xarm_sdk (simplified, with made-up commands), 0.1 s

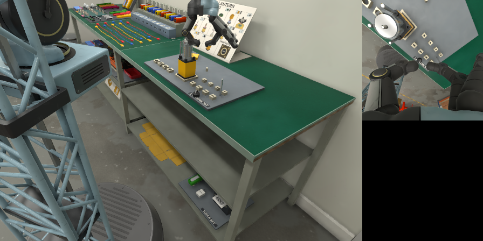R 536 -288 993, 0 -6 -100, 17 -98 6, 17, tips 0 -22 158, 30 124 157, 0 19 160, -30 125 157. Camera -335 -523 1288, 75 27 -60, 36 -93 2
arm.set_servo_cartesian([536.4, -288.4, 993.2, 176.4, 0.4, 9.6])
arm.set_gripper_position(96)
arm.move_thumb(0.0, -21.5, 158.0)
arm.move_index(30.3, 124.4, 157.1)
arm.move_middle(0.0, 19.0, 160.2)
arm.move_ring(-30.3, 124.6, 156.8)

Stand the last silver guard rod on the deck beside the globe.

arm.set_servo_cartesian([517.2, -326.3, 973.3, 176.2, 0.3, -13.9])
arm.set_gripper_position(98)
arm.move_thumb(0.0, -21.5, 157.3)
arm.move_index(30.3, 124.2, 157.3)
arm.move_middle(0.0, 18.9, 160.3)
arm.move_ring(-30.3, 124.6, 156.7)
